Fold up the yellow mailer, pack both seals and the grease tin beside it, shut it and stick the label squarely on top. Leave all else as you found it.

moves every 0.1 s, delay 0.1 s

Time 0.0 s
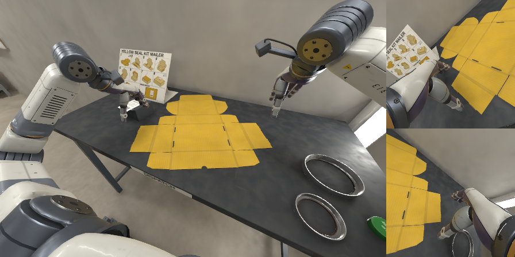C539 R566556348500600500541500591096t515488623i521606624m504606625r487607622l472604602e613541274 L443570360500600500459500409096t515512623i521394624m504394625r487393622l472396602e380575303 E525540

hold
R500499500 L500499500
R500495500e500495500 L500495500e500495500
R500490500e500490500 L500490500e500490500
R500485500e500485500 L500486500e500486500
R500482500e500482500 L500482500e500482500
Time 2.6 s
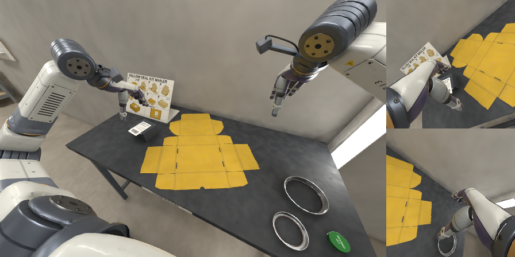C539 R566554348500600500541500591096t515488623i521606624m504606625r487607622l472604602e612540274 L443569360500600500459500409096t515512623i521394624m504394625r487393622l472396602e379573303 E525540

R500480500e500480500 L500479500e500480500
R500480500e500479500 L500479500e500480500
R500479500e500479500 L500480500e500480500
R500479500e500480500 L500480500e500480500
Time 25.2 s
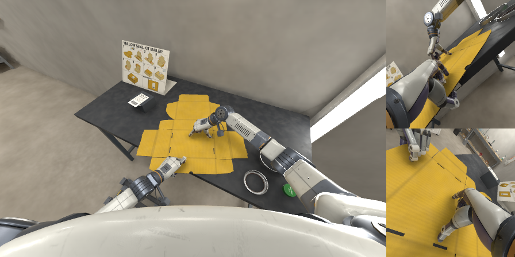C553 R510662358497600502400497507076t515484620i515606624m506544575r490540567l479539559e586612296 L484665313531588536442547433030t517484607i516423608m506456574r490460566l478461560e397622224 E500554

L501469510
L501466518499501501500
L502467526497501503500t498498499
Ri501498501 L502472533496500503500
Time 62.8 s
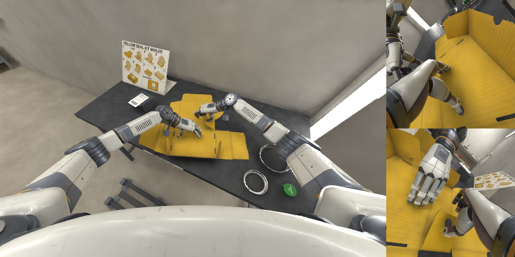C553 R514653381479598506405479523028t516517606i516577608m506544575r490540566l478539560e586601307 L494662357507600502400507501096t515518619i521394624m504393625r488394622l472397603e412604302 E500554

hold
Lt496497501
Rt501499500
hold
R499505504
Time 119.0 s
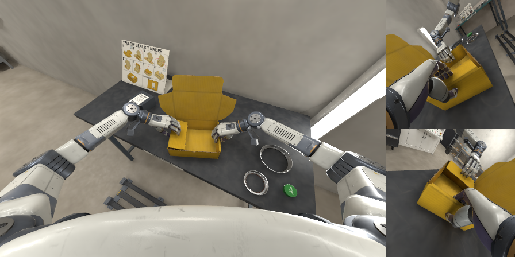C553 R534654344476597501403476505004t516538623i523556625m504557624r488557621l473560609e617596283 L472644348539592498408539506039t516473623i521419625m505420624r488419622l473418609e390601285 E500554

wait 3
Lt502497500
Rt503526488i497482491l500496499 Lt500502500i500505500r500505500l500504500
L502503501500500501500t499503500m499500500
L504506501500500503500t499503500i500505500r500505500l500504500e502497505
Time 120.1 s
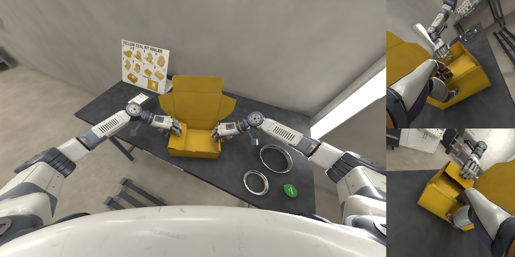C553 R534654344476597501403476505004t515538623i519556624m504557624r488557621l472559609e617596283 L473647348531595498405531506037t516474624i521423625m504421625r488425622l473423609e391599288 E500554

L502512501501500513500t500497499r500501500
L502512500501500514500t500496499i500503500m500501500r500502500l500501500
L501511500501500514500t500495499i500504500
L500509500500500514500t500494499m500502500
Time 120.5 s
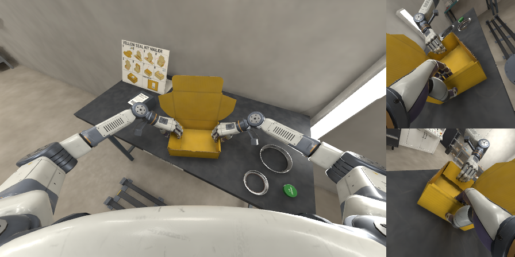C553 R534654344476597501403476505004t515538623i519556625m504557624r488557621l472559609e617596283 L473651348515599500401515507034t516472623i521423625m504422625r488425622l473424609e392597291 E500554

L500507501501500514500t501493499i500504500m500502500r500502500l500501500
Rt503525489i501483492 L500506500501500512500t501493499i500505500m500503500r500503499l500502500
L500504500501500507500t501492498i500506499
L500503500500500503500t501491498i500506499m500503500r500502500l500503500
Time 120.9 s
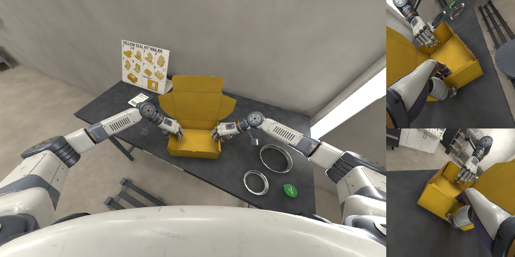C553 R534654344476597501403476505004t516538623i520556625m504557624r488557621l472559609e617596283 L472654348496600501400496507027t516467623i521427625m504424625r488428621l473425609e394595295 E500554

Lt501490497i500507498m500503499
Lt501489497i500507499m500503499
L499501500t501489497i500508499m500503500r500502500l500501500
Lt501488497m500503500r500503499
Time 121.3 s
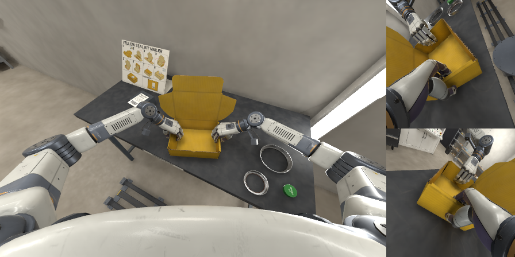C553 R534654344476597501403476505004t516538623i522556625m504557624r488557621l473559609e617596283 L472655348493600501400493507022t516465623i521429625m504428624r488429621l473428609e394594295 E500554

L497501501499500495500t501487496i500509498l499502500
L496501501499500489500t502486495i500510498m500504499r500503499
L496500501499500486500t502485495i499511498m500505499l500502500
L496500501499500485500t502486495i499512497
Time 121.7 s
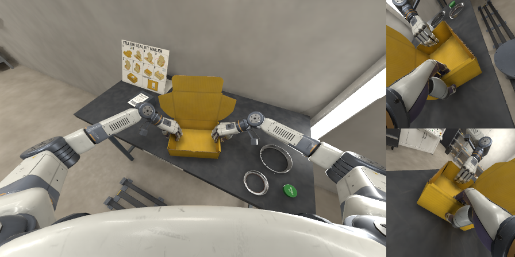C553 R534654344476597501403476505004t516538623i522556625m504557624r488557621l473559609e617596283 L471655348503600500400503507017t516462622i521430625m504429625r488430621l472430609e392596292 E500554

L496500501499500485500t502485495i499513497m500505499r500503500l500502500e494507488
L497500501499500486500t502484494i500513496m500506498e496506490
L498500501499500491500i500514496r500504499l500502500
L499500500500500496500t503483494i500515496m501507498r501506499
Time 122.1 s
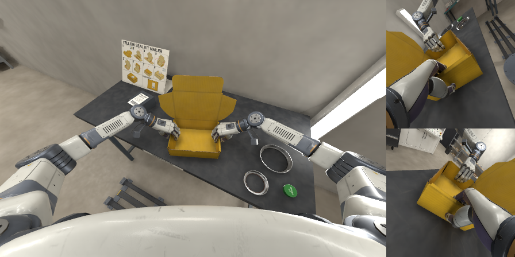C553 R534654344476597501403476505004t516538623i522556625m504557624r488557621l473559609e617596283 L470654348523597498403523507013t516459622i521432625m504431625r487431622l472431609e391599288 E500554

Lt503483493i499515495l500503500
Lt503482492i499515495
Lt503481492i499516495m500507498r500506498
Rt501525489l500495499 Lt503480491m500507497r500506498l501503499
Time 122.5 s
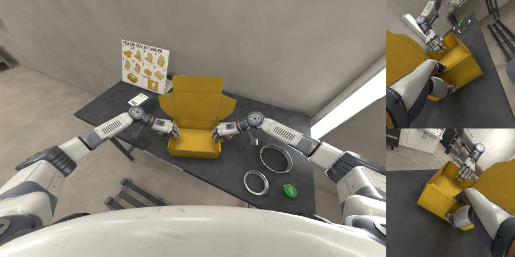C553 R534654344476597501403476505004t516538623i522556625m504557624r488557621l473559609e617596283 L470654348524597499403524507011t516459622i520433625m504432625r488432622l472432610e391599288 E500554

hold
Lt503479490i500516494
Lt503478489i500516494m500507497r500506498l500502500
L501499500
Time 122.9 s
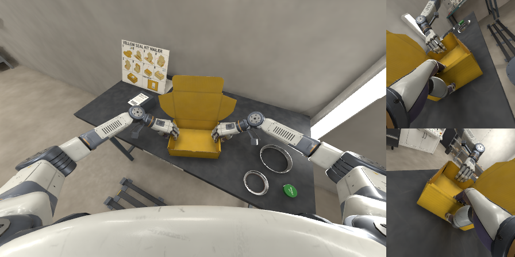C553 R534654344476597501403476505004t516537623i522556624m504557624r488557621l472559609e617596283 L470654348524597498403524507009t516458622i521434625m504433624r488433621l473432609e391599288 E500554

Lt503477489i499517494
hold
hold
hold
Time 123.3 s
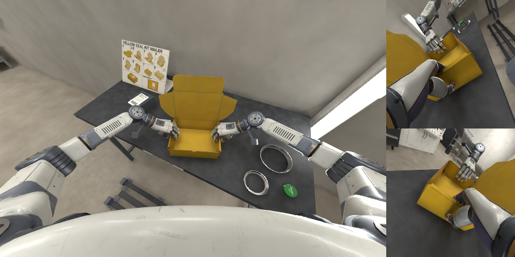C553 R534654344476597501403476505004t516537623i522556624m504557624r488557621l472559609e617596283 L470654348524597498403524507008t516457621i520435624m504434624r487434621l472433609e391599288 E500554

R501504501507502500500 L502502502506500499500r501506498l501503499
R501507502514502500500t500520492i498486494m501496498l500495499 L503504502513500498500t503484493i500513496m500505498
R500509500517502500500t499516494i498488495m501497498r500496499e509500486 L503506500517499498500t502488495i500511496m500504498r501505499
R500512499517501499500t498514496i498490496m500498499l501494498 L503507498517499498500t502490497i500509497m500502499r500504499l500501500
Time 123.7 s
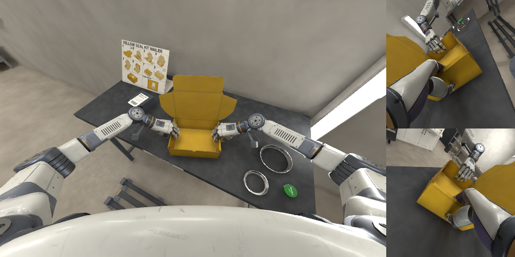C553 R534655345476596513403476503004t517537623i521556624m505557624r488557621l471559610e620596280 L470655349525596510403524510008t516458621i520436624m504435624r488435621l473434609e389600284 E500554

R500515499517501498500t499512496i499491496m500498499l503494498 L503511498517500499500t502492497i500508497m500501499
R500516499517501498500i500492497m500499500 L503514499517500500500t502492498i500506499
R500516499516501498500t501512496i500493498l505495498 L502516498517499500500i500505499m500499500
R500518498515501499500i500494498m499500500r500497499 L502517498515500499500t501492497i500504499r501502499
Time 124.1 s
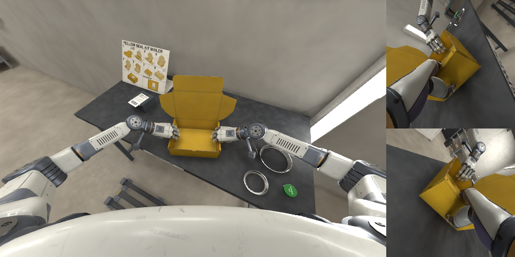C553 R534657346479591537402479498005t514536623i521555624m505557623r488556621l470558609e622597275 L471657349525591534403521516010t516460622i520436624m504435623r487436621l473434609e385602277 E500554

R501518499510501500500t502511497 L501517499509500499500
R502520499t503514495r500499500l502499500 L500520499t501488495m500500501r500500501
R502523499501499499500i500495498l501499500 L500524499502501501500t500488496
R502525499 L500526499
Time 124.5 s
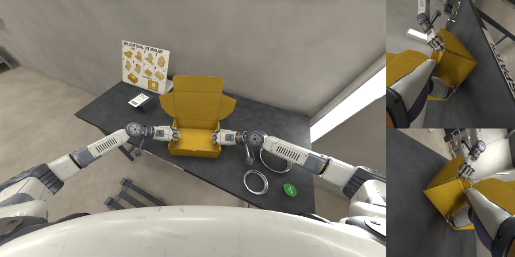C553 R534659347480586546402479498006t514535623i521555624m504557624r488557621l472559609e623598274 L471658350526587543404521516010t517461622i520437624m504434623r488436621l473434609e385604276 E500554

R501525499r500498499 Li500502500r500501500
Rt503513496 Lt501490497
Lr500500499
hold
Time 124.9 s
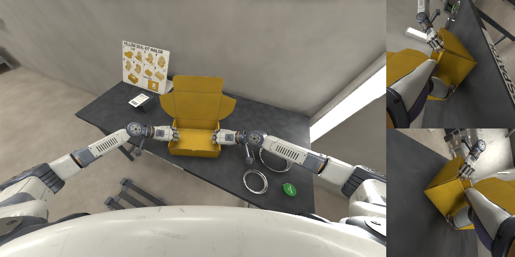C553 R534659347481587545402479498005t513536623i521555624m504557624r487557621l471559610e622598276 L470658351525587542403521515009t515460622i520437624m504434624r488436621l473434609e385604278 E500554

hold
hold
Ri499495498
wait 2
R501518501t504522492i499490496m501497499r500497499 L501514501502502500500t503481492i500507498m500502499r500501500
R501512501t506531485i499485493m501494497r501496498l501497499 L501506501499502500500t504472486i500512496m501505498r500503500
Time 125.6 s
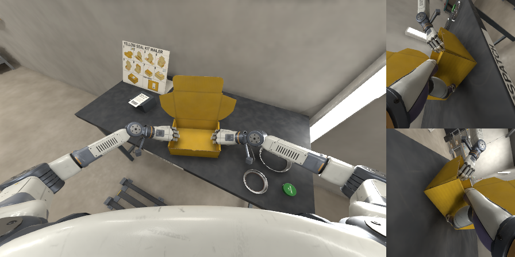C553 R534659347481587545402479498005t513537623i521556624m504557624r487557621l471559610e622597275 L470658350525588541403520515008t515460622i520437624m504435624r487436621l473434609e385603278 E500554

R501511501t506531485i499484493 L501500502495503499500t505472485
Rt506532484i500483492m500493497 L501497503492503498500t505471485i500513496m500505499r500503499l500501500e503496508
Ri500483493 L501497504492503495500t506471485r500503499
L500497503494503493500i499513495
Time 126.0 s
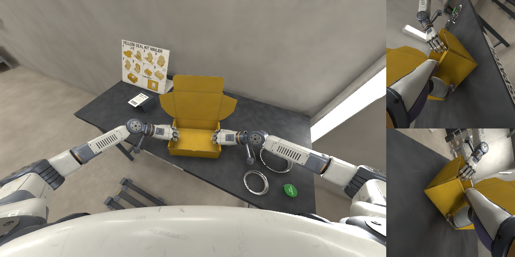C553 R534659345481587545402480498004t514537622i522556624m504557624r488557621l471559609e623597273 L470657349525592531403522514004t514459622i521440624m504439623r487438621l473435609e386602279 E500554

L500499502496503494500t506470484l500501500
Lt507469483i499511496
L499499501
hold
hold
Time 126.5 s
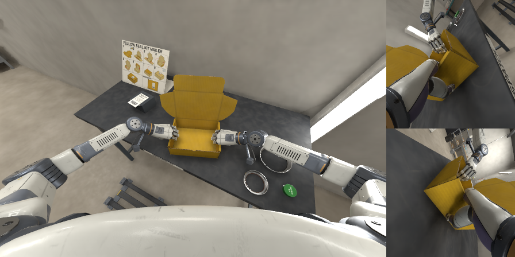C553 R534659345481587545402480498004t514537622i518556625m504556624r488557621l471559609e623597273 L470658349527592529404524515005t513459622i520440623m504439623r487438621l473435609e386602279 E500554

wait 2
L500502500504500499500t507473486i500508497m500501499r501501500
L502505499510499503500t507476489i501507498m500499500
L503509498511499503500t506478490i500506498
L504512498510499502500t505481491i500506498
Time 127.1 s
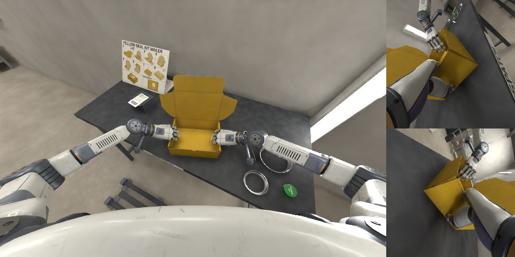C553 R534659345481587545402480498004t514537623i518555624m504556624r488557621l471559609e623597273 L470658349523590537403519514005t514458622i520439624m504438623r488438621l473435609e385601278 E500554

L504517498t503482492
L504521497t502484493
L503523497i500506498
L503524497t502484494
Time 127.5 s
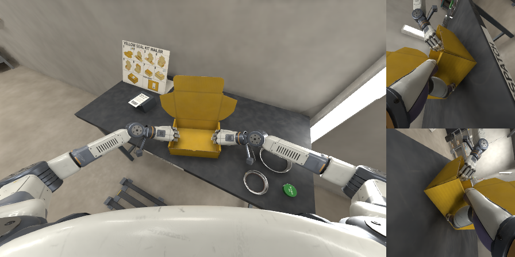C553 R534659346482587545402480498004t514537623i518555624m504556624r488557621l471559609e623597274 L471659350521588543402516514005t515458622i521439624m504437623r488437621l473435609e385602277 E500554

L503524498t502485494i500505499
L503524498
hold
hold
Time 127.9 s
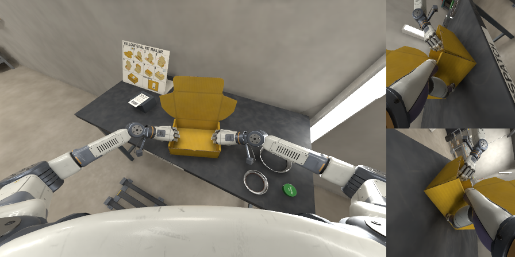C553 R534659346482587545402480498004t513537623i518555624m504556624r488557621l471559609e623597274 L471659351521588542402517513005t514459622i521439624m504437623r488437621l473435609e385602278 E500554

hold
hold
R500510501 L503521498
R501506501t505527488i502486494m501495498r500497499 L503511498t503486495i500504498m500499500
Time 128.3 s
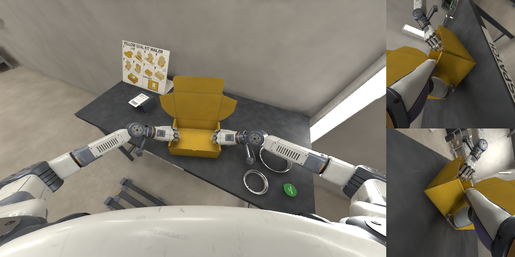C553 R534659346482587545402480498004t513537623i518555624m504556624r488557621l471559609e623597274 L471659351521588542402517513005t514459622i521439624m504437623r488437621l473435609e385602278 E500554

R501502500t504523490i502488495m501496498r500498499 L504500498t503487495
R501501500t504520492i501489495m500497498 L504498498t503488496i500503499r500501500
R500501500t503518493i500491496m500497499l501498500 L504499498504501500500
Rt503517494m500498499 Lt501489496
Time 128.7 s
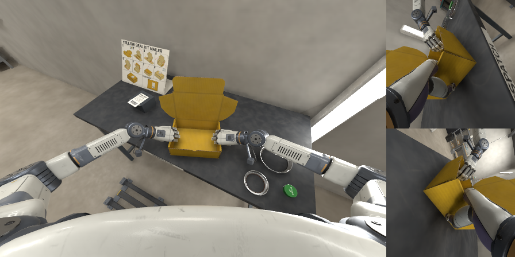C553 R535658345482587545402481497005t514537623i520556625m504557624r488557621l472559609e623596272 L471658348520588543402515514006t515459622i521438624m504436623r488437621l473435609e384601275 E500554

Rt502516494i500492497r500499500 Lr500502499
Rt502515495 L502501500 B501501499
Ri499493497m500499499 Lt500488495i499505498m500501500 B502504489
Rt502515495r500498499 Lr500501500 B505511472
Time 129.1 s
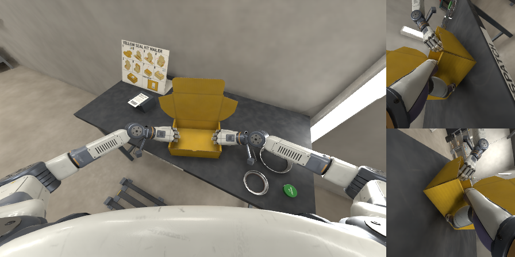C553 R534658345481587546402480497005t515536623i521556625m504557624r488557621l472559610e623597271 L471658349520587544402515515006t516459623i521438624m504436623r488438621l473435609e384601276 E500554

B508517455
Ri500494498m500499500 Li500504499 B510521445
Rt502515495r500499500 B509521445
Rl501498499 B506518454
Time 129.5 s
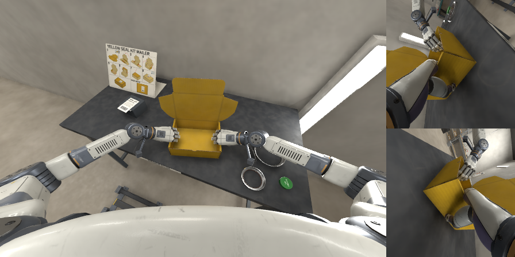C553 R535658345481587546402480497006t514536623i521556625m504557624r488557621l472559610e623597270 L471658349520587544402515515006t515459623i521438624m504437623r488437622l473435609e384601278 E500554

Lr500502499 B503511471
Rr500498499 L503500498
Rl500499500 Lt499488496
Lr500501500
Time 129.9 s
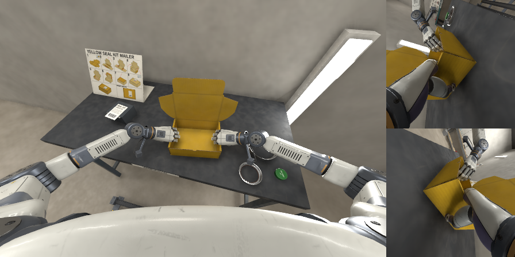C553 R535658345481587546402480497006t515536623i521556625m504557624r488557622l472559609e624597272 L471658349520587544402515515006t515459623i521439624m504437623r488438621l473435609e384601275 E500554

hold
Rl501498499
hold
Lt499488495r500502499
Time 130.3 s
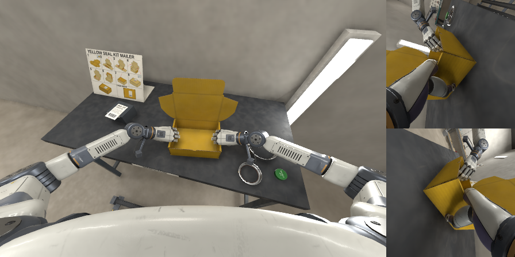C553 R534658345481587546402480497006t515536623i521556625m504557624r487557621l472559610e623597272 L471658349520587544402515515006t515459623i521438624m504437624r488438621l473435609e384601275 E500554

Rl500499500
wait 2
R499501500t501509497i500496498r500499500l500499500 L502499500t499493497i500503499r500501500
R499500500t500501500i500499500m500499500r500499500l500500499 Lt500499500i500501500r500501500
Rt500498500i500502500m500502500r500502500l500502500 Lt500502500i500498500m500498500r500498500l500498500
Rt500496500i500504500m500504500r500504500l501503500 Lt500503500i500496500m500496500r500496500l500496500
Rt500493500i500510500m500509500r500509500l501509500 Lt500511500i500491500m500491501r500492500l500492500
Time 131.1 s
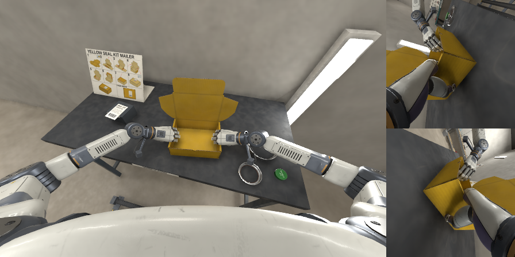C553 R534658345481587546402480497009t515533624i521557625m504558624r487558621l472560609e623597272 L471658348520587544402515515010t515462624i521437624m504436623r488437621l473435609e384601275 E500554

R499499499500500500500t500490500i500511500m500509501r500510500l500508500 L500497500499500500500t500524500i500484501m500485501r500486500l500487500
R499487499493501498500t500493501m500507501r500508500l500508500 L500487500494499503500i500489501m500490501
R499474500486502495500t500497501i500504501m500504501l499505500 L501475501487499506500t500513501l500493500
R499467501483502493500 L502469502484499507500i500499500l500497500
